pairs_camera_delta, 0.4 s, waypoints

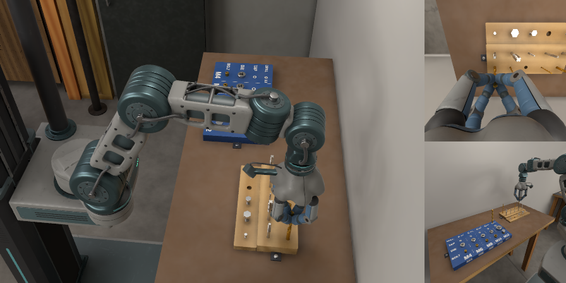R 173 159 1055, 2 71 71, 78 -45 43, 4, tips 0 -11 157, 11 0 157, 0 11 157, -11 0 157. Base. Camera 980, -2 -70 -71

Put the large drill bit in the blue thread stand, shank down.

position x=+5 y=-75 z=-49 grip=-4 thumb thumb_x=+0 thumb_y=+8 thumb_z=-4 index index_x=-11 index_y=+0 index_z=-6 middle middle_x=+0 middle_y=-11 middle_z=-6 ring ring_x=+11 ring_y=+0 ring_z=-6 | base forward=+0 left=+0 turn_left=+0.0
